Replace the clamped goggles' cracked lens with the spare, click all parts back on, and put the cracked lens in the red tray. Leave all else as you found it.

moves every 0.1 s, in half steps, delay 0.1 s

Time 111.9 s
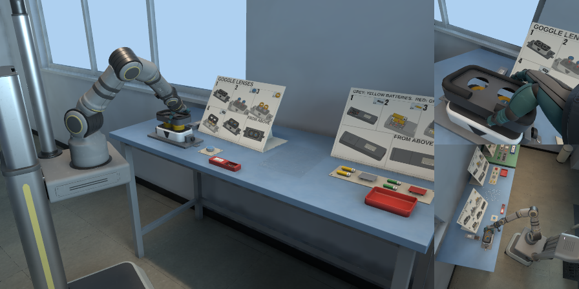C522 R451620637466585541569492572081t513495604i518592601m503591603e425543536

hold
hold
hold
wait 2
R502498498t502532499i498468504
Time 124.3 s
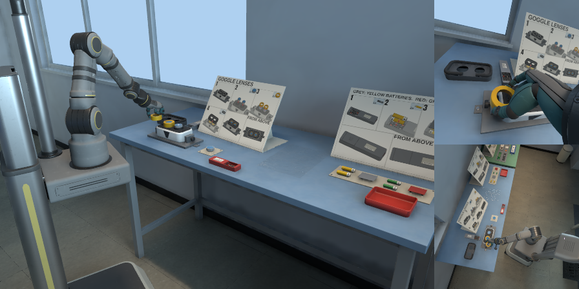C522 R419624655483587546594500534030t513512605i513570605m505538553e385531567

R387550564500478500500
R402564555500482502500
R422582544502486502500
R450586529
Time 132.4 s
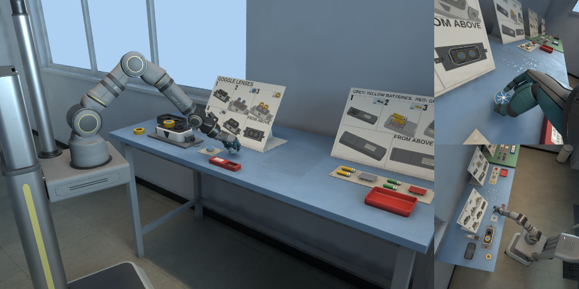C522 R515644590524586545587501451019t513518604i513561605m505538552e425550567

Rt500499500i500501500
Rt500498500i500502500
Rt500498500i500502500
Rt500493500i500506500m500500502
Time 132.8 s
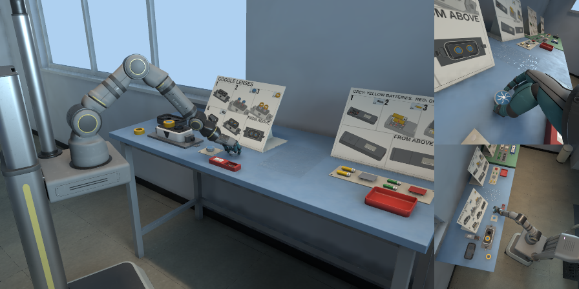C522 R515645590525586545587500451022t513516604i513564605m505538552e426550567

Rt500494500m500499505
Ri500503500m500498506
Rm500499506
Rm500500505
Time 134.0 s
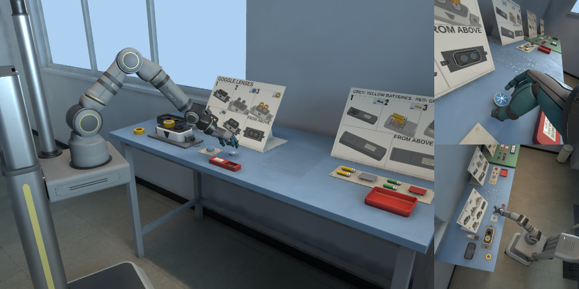C522 R507636591524586545588500452032t512508604i513570605m505536562e415541567

R387498517498494502500
R411504513
R446504507
hold
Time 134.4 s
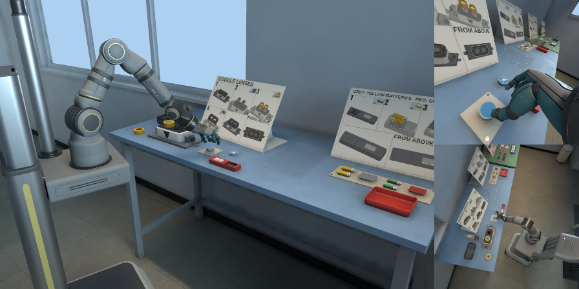C522 R489635594522587545589500455033t512508604i513570605m505536562e406536566

hold
hold
hold
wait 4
R506510511t500501500i500499500
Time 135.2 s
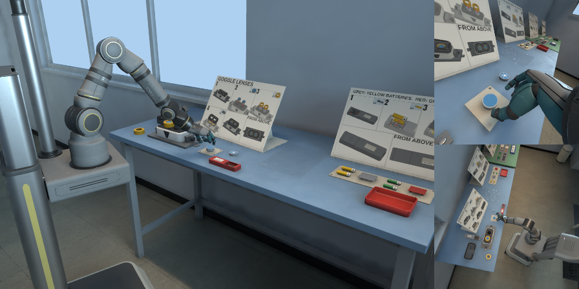C522 R487635594522587544589500455033t512508604i513570605m505536562e406535566

R510520523t500503500i500497500
R513528528t500505500i500495500
R513530526t500502500i500498500
R512530520t500506500i500495500
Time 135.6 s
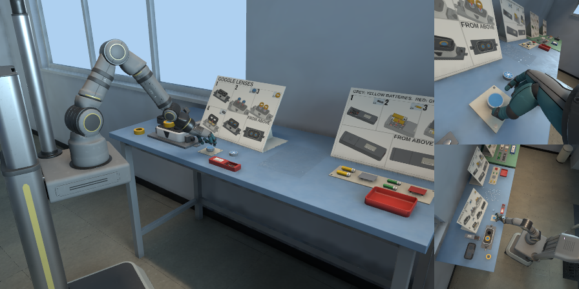C522 R489639598522587544589501455027t513512604i513567605m505536562e409538569

R509526517t500499500i500501500
R506518509t500499500i500501500
hold
hold
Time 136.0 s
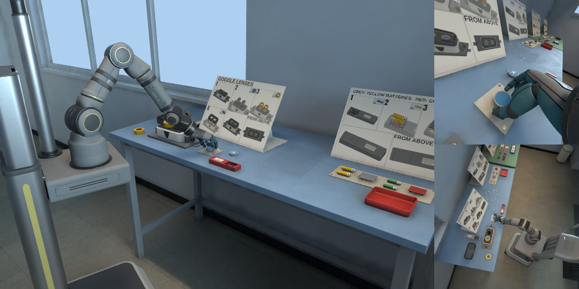C522 R490643600522587544589500455027t512512604i513567605m505536562e411541572

R500500500t500503500i500497500
Rt500509500i500492500
Rt500502500i500498500
Rt501507499i501493499m500500499
Rt500502500i500497500m500501500
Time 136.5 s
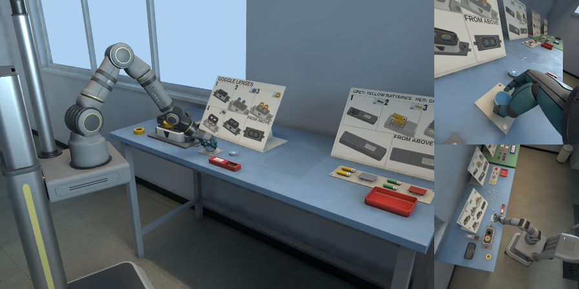C522 R490643600522587544589500455021t512516605i513563605m505536562e411541572

Rt501509499i501491499m500500499
Rt501514497i501486497m500500497
Rt501516496i502484496
Rt501517496i502483496m500500497
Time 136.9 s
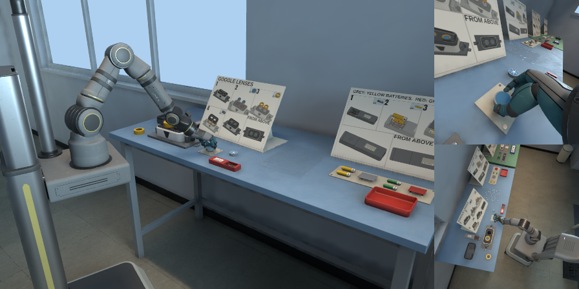C522 R490643600522587544589500455018t513518604i513561605m505536560e411541572

Rm500500497
hold
Rm500500497
hold
hold
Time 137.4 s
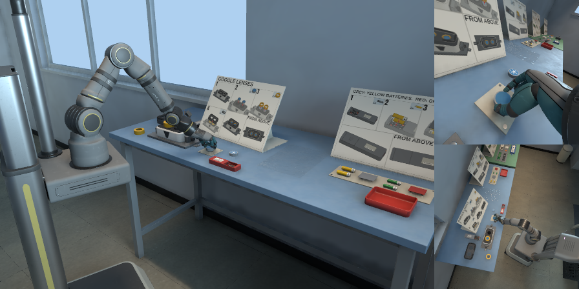C522 R490643600522587544589500455018t513518604i513561605m505537555e411541572

R498480502500498500500m500501498
R493462507500496500500
R475442522500488500500
R456438540500478500500
R438442562500470500500
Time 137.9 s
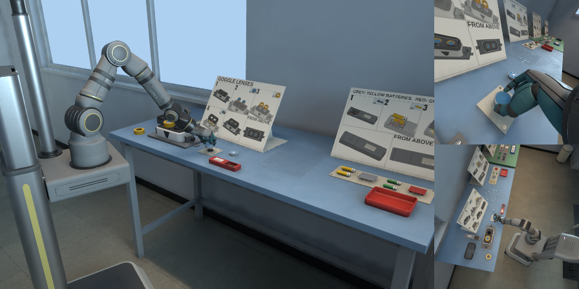C522 R487637603520587545591500459019t512518604i513561605m505538553e405537570

R423452574500464500500
R417460581500460500500
R415464582500458500500
R415468582500458500500
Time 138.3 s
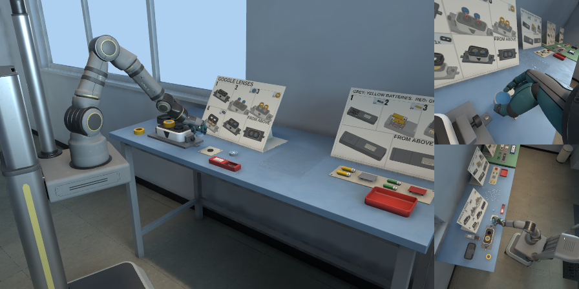C522 R476630613513587548597500475019t512518604i513561605m505538553e399533567

R415468584500458500500
R417472581500460500500
R422476576500462502500
R438488562500470502500
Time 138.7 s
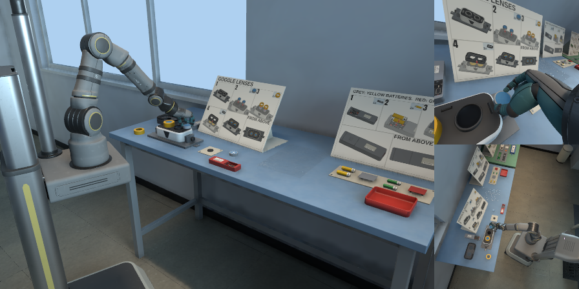C522 R462624627501587549600499498019t512518604i513561605m505538553e394531564

R455500544500478502500
R476504524500486500500
hold
hold
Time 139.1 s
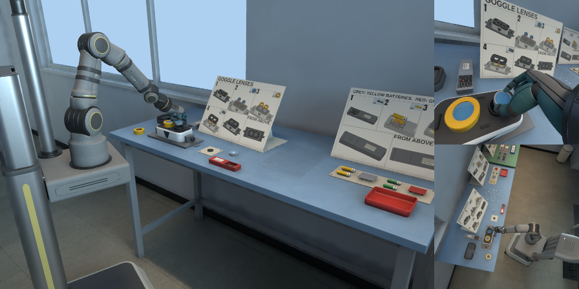C522 R453624636493587549599500514019t512518604i513561605m505538553e393531563

R500498500
hold
R500500500
R502504500
R502512500
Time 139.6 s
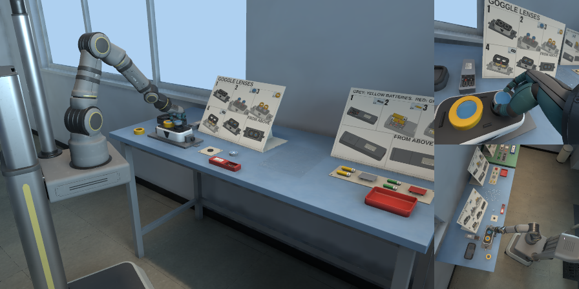C522 R452624636493587549599500514019t512518604i513561605m505538553e393531563

R502516502
R502518500
R502516500
R502514500
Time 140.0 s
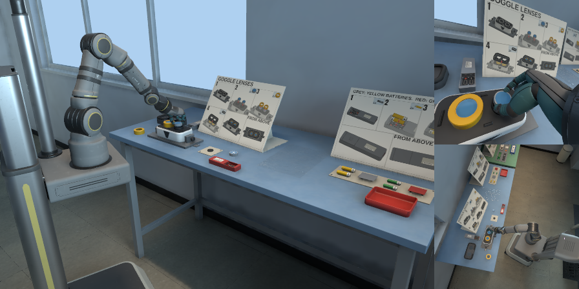C522 R452626636493587549599500514019t512518604i513561605m505538553e395531564

R502512500t501508499i501492499
Rt500501500i500499500
Rt500499500i500501500
Rt500499500i500501500
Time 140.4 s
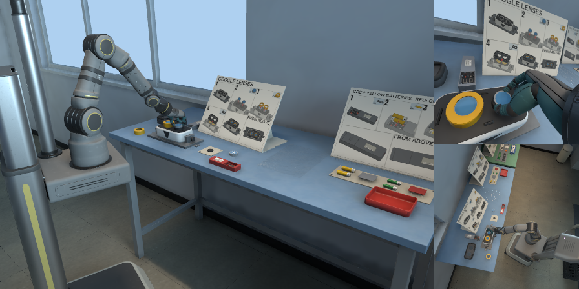C522 R452628636493587549599500514020t513517604i513561606m505538553e396532565

Rt500498500i500502500
Rt500497500i500502500
Rt500494500i500506500m500499503
Rm500500505
Rm500500505
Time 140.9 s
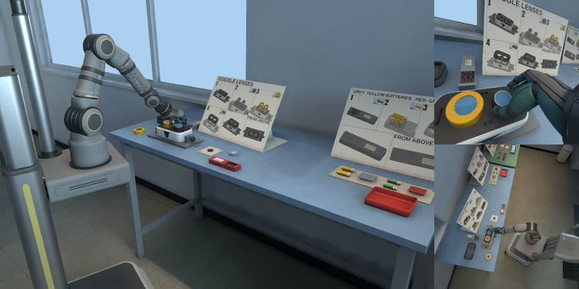C522 R452628636493587549599500514028t512511605i513567606m505537556e396532565

Rm500500505
Rm500500504
hold
Rm500500502
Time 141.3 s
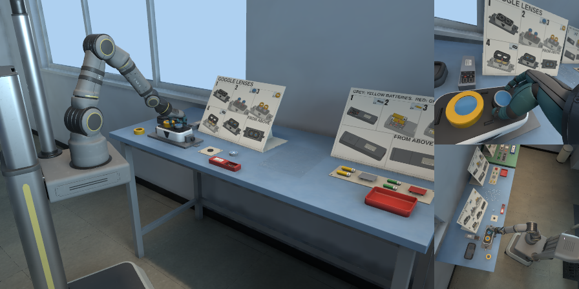C522 R452628636493587549599500514031t512510605i513569606m505537562e396532565

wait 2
R496476501
R485456507500498500500t500497500i499503500
R451448523500492500500t500492500i499508500
R418458541502484502500t501490500i500510500
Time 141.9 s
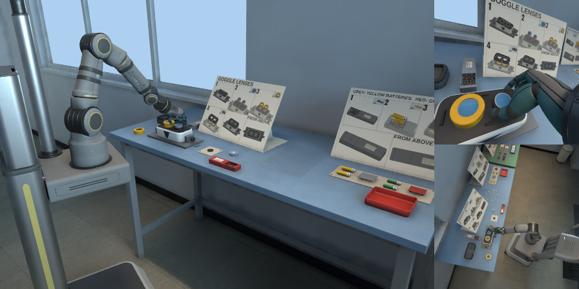C522 R451624637493587549599500515033t512509605i513570606m505537562e394531564

R389478554500478502500t500493500i500507500
R378496558500476500500t500496500
R372506561500476500500
R371510563500474500500
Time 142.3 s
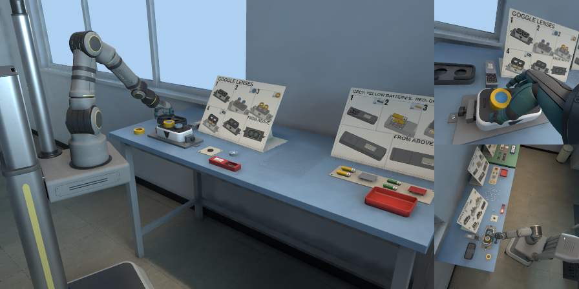C522 R431621647486587547596500528046t513500605i513579606m505537562e385529563

R371514563500474502500
R375520562500476502500
R388544554500478502500
R408564544502482500500
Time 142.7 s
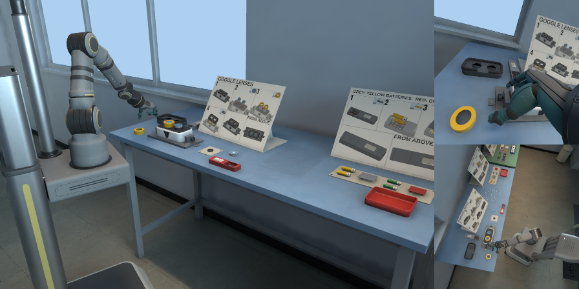C522 R409625657480587545591500541046t513499605i512579606m505537562e381531568

R440576529502488500500
R468568516
R487546506
R496522501500498502500
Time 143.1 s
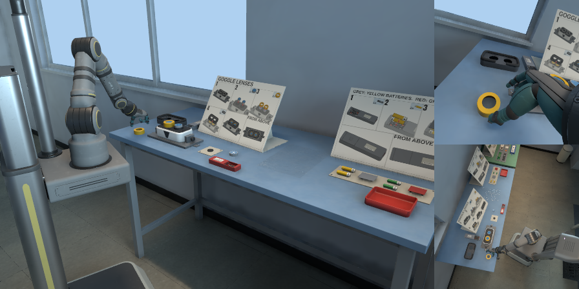C522 R402635661478587544589500546046t512499605i512579606m505537562e381535576

hold
R502500498
hold
hold
hold
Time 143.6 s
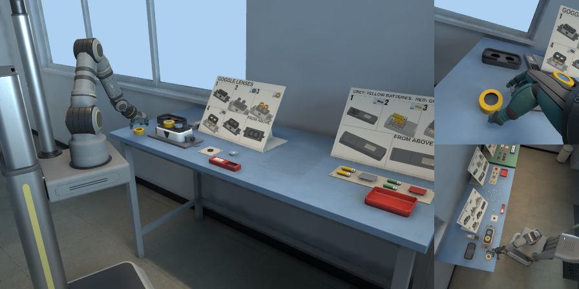C522 R401637661477587544589500546046t512499605i512579606m505537562e382536578

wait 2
R498510511t500501500
R493520519t500507501i500494501m500500499
R488528526t500503500i500497500m500500501
R488528526t500505500i500495500m500500499
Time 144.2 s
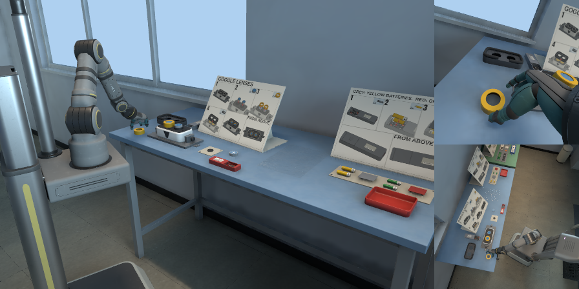C522 R400640663477587544589500546040t513503605i513575606m505537562e381539581

R491528520t501511500i501489500m500500498
R494526513t500498500i500503500m500499500
R497518509t500497499i500504499m500500501
Rt500495499
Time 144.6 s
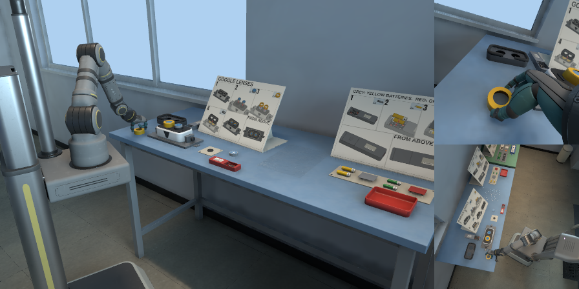C522 R399644666477587544589500546038t513505605i513575606m505536562e381542585

hold
Rt500502500i500498500
Rt500509500i500492500
Rt500513500i500487500
Rt500511500i500488500
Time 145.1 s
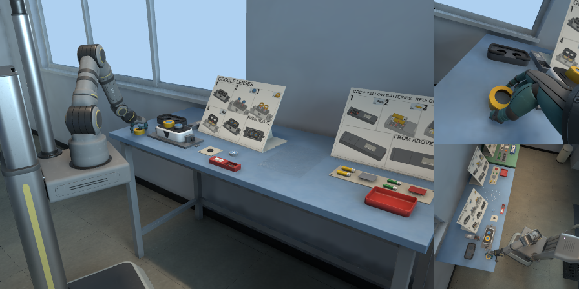C522 R399645667477587544589500546034t513508604i513571605m505537562e381542585

Rt500502500i500496500
Rt500510499i501489499m500500498
Rt501519497i502482497m500500497
Rt501521497i502480497
Rt501523496i502478496m500500497
hold
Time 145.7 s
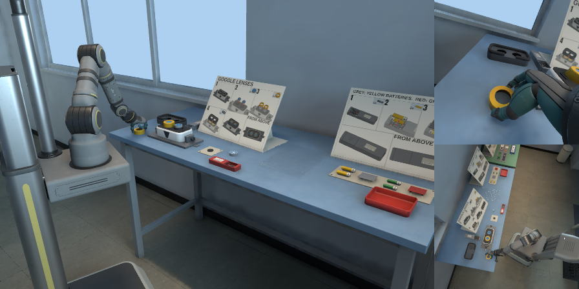C522 R399645667477587544589500546031t513509604i513569605m505537559e381542585

Rm500500497
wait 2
R502476498m500500498
R504450497
R513418492500502500500e473462448
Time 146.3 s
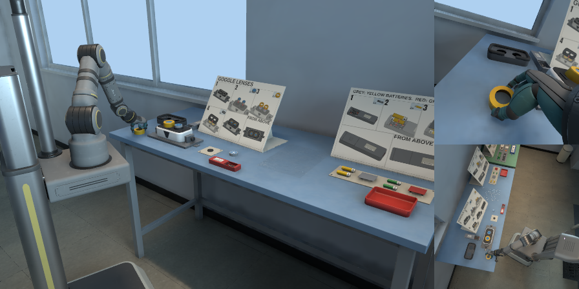C522 R399643666477587544589500546031t513509604i512569605m505537556e381541583

R526400485500504500500m500500498
R551402469500510500500
R577418454500514500500
R602446442500518500500
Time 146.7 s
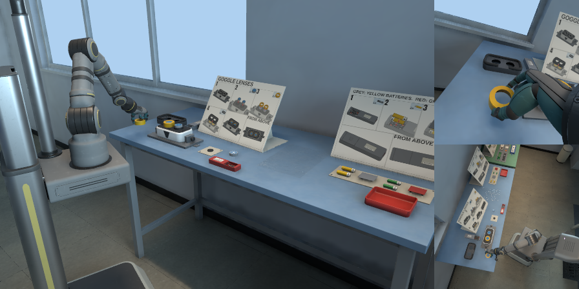C522 R404628664479587545590500543031t513509604i512569605m505537553e378534572

R613468436500520500500
R618482431500522500500
R620488429500522500500
R622488430500522500500
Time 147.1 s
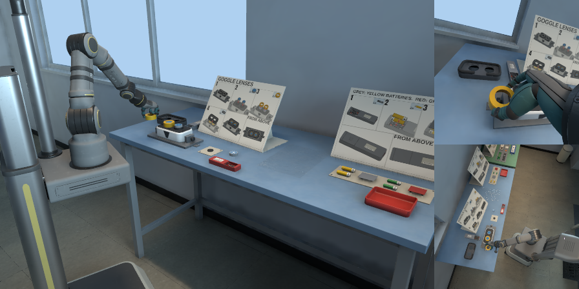C522 R419622655483587547594500534031t513509604i512569605m505537553e381531567

R620490431500522500500
R618490433500522500500
R611496436498520500500
R590504448498516500500
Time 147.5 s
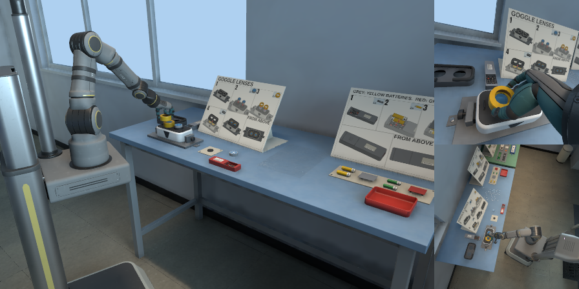C522 R442620642490587549598500521031t513509604i512569605m505537553e387530563

R567512462500512500500
R539512477
hold
hold
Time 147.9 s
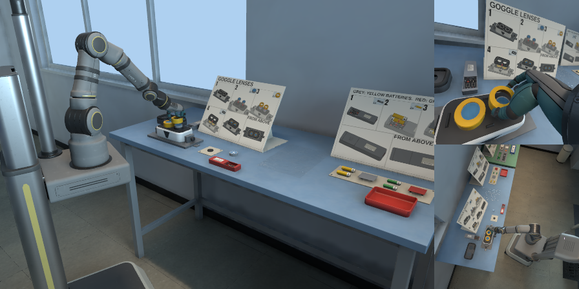C522 R452622636493587549599500514031t513509604i512569605m505537553e392530563

hold
hold
R502512498
R504522497
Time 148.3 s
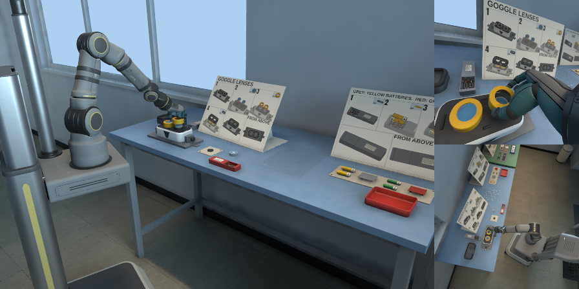C522 R453622636493587549599500514031t513509604i512569605m505537553e392530562

R504530497
R502528500
R502526500
R500524500t501516498i502483498m500501499
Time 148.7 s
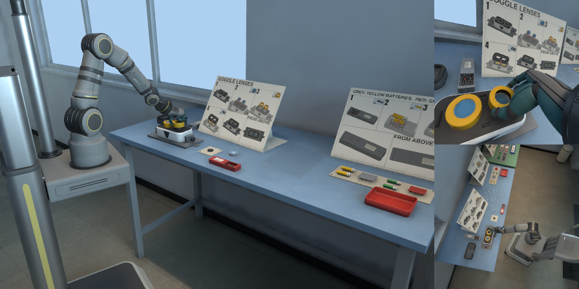C522 R453627636493587549599500514031t513509604i512569605m505537553e396532564

R502516500t500506500i500494500m500501500
Rt500499500i500501500m500499500
Rt500499500i500501500m500499501
Rt500499500i500502500
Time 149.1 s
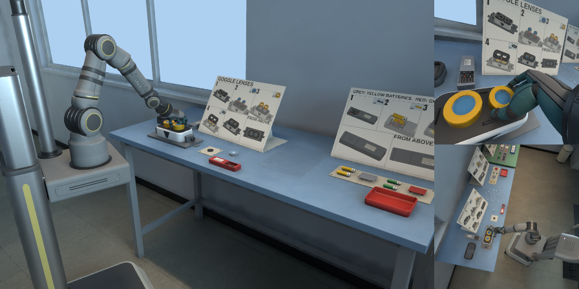C522 R453629636493587549599500514034t513507604i513571605m505537553e398532565

Rt500498500i500502500
Rt500495500i500506500m500500501
Rt500495500i500505500m500500505
Rt500497500i500503500
Rm500500505
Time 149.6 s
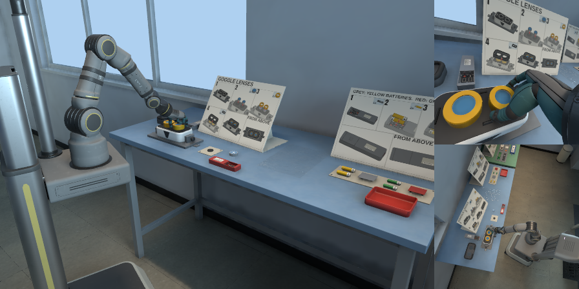C522 R453629636493587549599500514040t513503605i512575605m505536555e398532565

Rm500500504
Rm500500504
hold
hold
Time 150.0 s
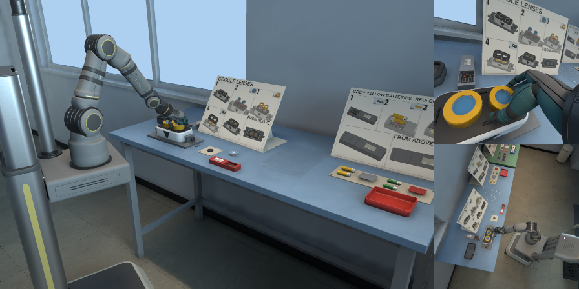C522 R453629636493587549599500514042t513502604i512576605m505536562e398532565

R498488500
R496476501t499502500i500497500
R496476501t499508500i500492500
Rt500511500i500488500
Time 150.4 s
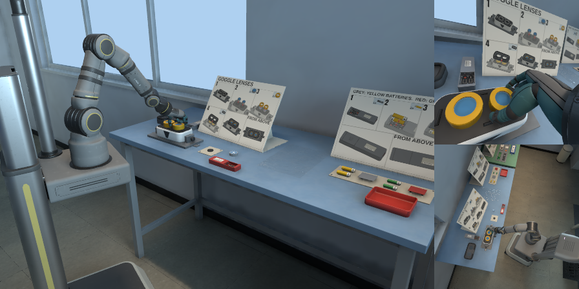C522 R452627636493587549599500514040t513503604i512574605m505536562e396532564

Rt500511500i500489500
Rt500505500i501500500
Rt500502500i501494500m500500499
Rm500500498
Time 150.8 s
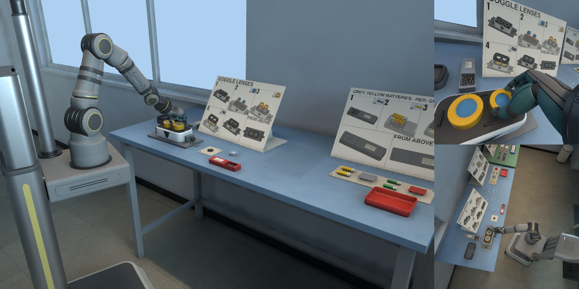C522 R452626636493587549599500514029t513511605i513569606m505536562e395531564

Rt500504499i500491499
Rt500506499i500491499m500500498
Rt500506499i500492499
Rt500506500i500491499
R500510498t500506500i501490499m500500499
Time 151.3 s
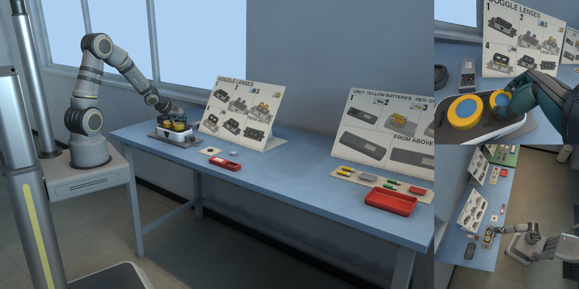C522 R452626636493587550599500514024t513514604i513565605m505537560e395531564

R500516498t500507499i501489498
R500524498t500509499i501488498m500500499
R498528500i501487498m500500499
R498528500t499511498m500500499
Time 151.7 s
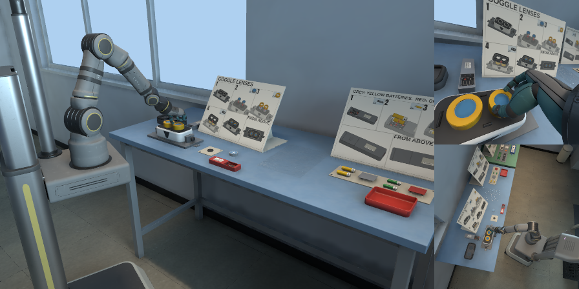C522 R453626636494586550599499514024t515514604i514564605m505537559e396531564

Rt499513498i500486497m500500499
Rt498514498i500484497m500500499
hold
Rt498516497i500482496m500500499
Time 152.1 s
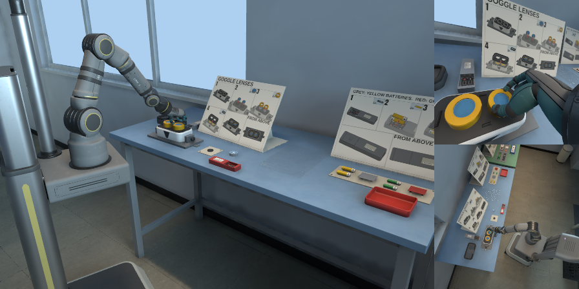C522 R453626635494586551599499514024t516514604i515564605m505537558e397532564

hold
R496518503i500483496
R496506503t497509499i499491499m500500502
R496496503t497501500i499500500m500500505
R496486503t496498500i498503500m500500505
R498482502t497493500i499506500
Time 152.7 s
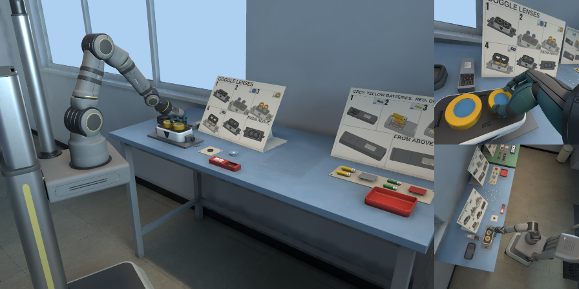C522 R453626636493587550599500514023t515515604i514565605m505536560e395531563

R500484500t498487500i499513499
R502490500t499490500i499509500
Rt500494500i500505500
R502498500
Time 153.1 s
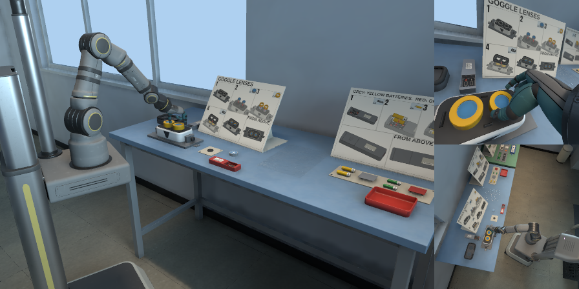C522 R452624636493587549599500514039t512505604i513575605m505537562e394531563

hold
R502506498
R502516498
R502526500
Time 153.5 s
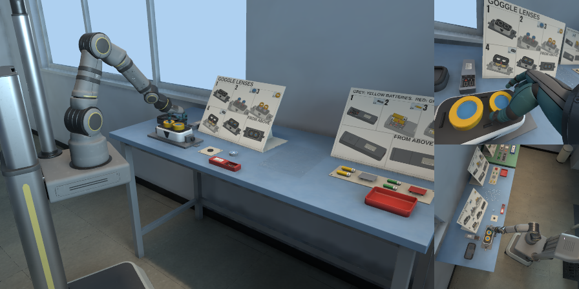C522 R452625636493587549599500514041t513503604i513576605m505537562e394531563

R500530500
R500526500
hold
hold
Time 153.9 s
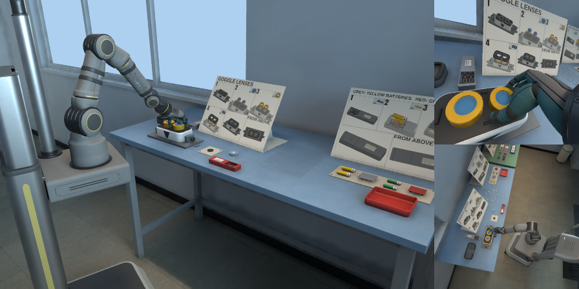C522 R452629636493587549599500514041t513503604i513576605m505537562e397532564

hold
Rt500505500i500494500
Rt500511500i500489500
Rt500512500i500488500
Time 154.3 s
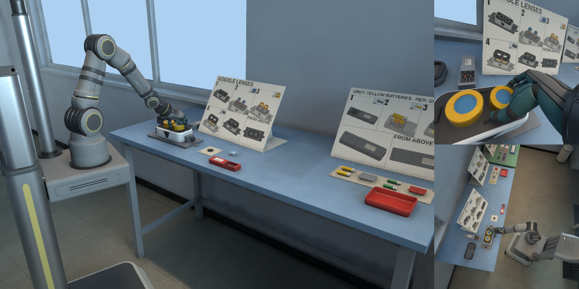C522 R452629636493587549599500514037t513505604i513573605m505537562e397532565

Rt500510500i500501500
Rt500501500i500496500
Rt501508499i501488499m500500498
Rt501515498i501479497m500500497
Rt501517498i502479497
R500496500t501519497i502478496m500500497
R500492500i502479497m500500497
